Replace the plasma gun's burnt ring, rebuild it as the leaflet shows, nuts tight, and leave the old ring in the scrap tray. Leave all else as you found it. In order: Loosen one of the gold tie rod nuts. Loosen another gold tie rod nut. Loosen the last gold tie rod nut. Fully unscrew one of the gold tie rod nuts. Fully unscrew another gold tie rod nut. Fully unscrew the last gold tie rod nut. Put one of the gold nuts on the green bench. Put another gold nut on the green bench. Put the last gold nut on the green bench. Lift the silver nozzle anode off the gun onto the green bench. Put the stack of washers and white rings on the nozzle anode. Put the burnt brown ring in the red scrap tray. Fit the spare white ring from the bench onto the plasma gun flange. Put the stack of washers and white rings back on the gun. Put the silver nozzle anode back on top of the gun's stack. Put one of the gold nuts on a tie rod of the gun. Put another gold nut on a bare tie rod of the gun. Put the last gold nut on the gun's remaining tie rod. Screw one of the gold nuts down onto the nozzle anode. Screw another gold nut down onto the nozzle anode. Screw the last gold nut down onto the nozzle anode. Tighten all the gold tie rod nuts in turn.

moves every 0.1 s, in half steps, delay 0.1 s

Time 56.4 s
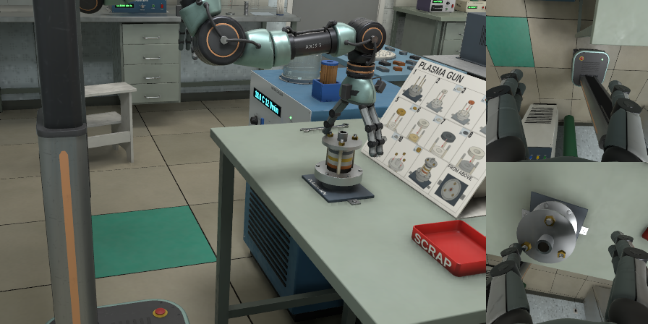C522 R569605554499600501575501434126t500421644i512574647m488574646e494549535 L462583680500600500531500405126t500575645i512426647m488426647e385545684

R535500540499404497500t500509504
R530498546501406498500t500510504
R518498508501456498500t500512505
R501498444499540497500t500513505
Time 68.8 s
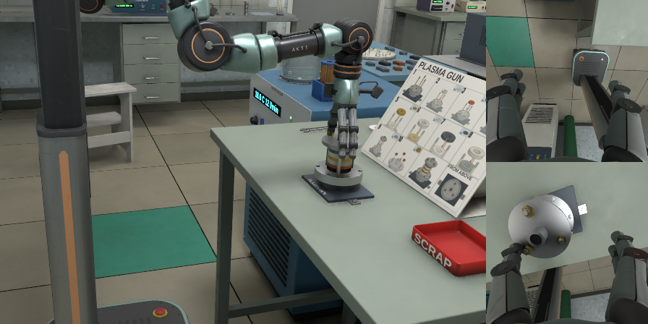C522 R561606550500600500519500402126t500422644i512574647m488574646e484552527 L463583681500600500531500405126t500575645i512426647m488426647e386545684

R537498515500404500500t500506503
R537498519499406497500
R539498526499404497500t500507503
R538498532501406498500t500508503
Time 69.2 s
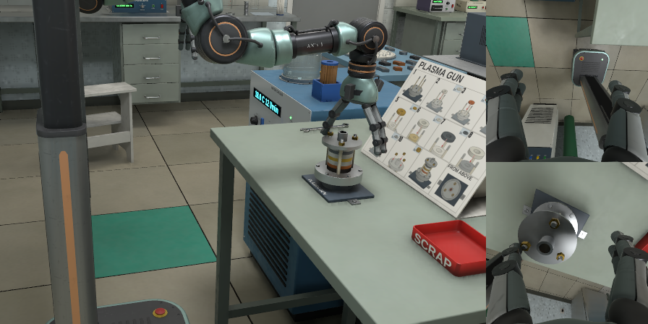C522 R569605555500600501578501437126t500421644i512574647m488574646e492549533 L462583681500600500531500405126t500575645i512426647m488426647e385545684

R537498541501406498500t500509503
R531498543499412497500t500510504
R516498498499476497500t500511504
R497496437501556498500t500512505
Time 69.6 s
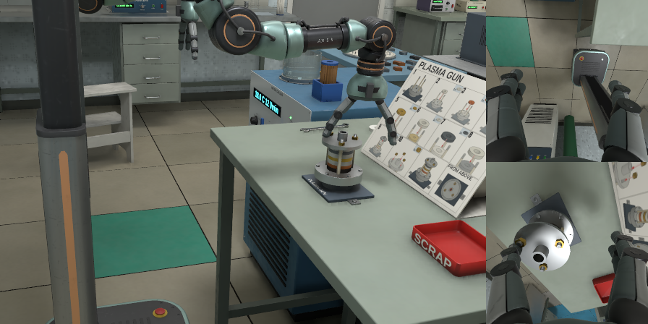C522 R575606561499600500600501491126t500423645i512574647m488574646e499546541 L462583680500600500531500405126t500575645i512426647m488426647e386545684

R460498434501598498500t500511504
R420500464499604497500t500506502
R424502499498606499500t500502501
R461504524500610500500t500499500
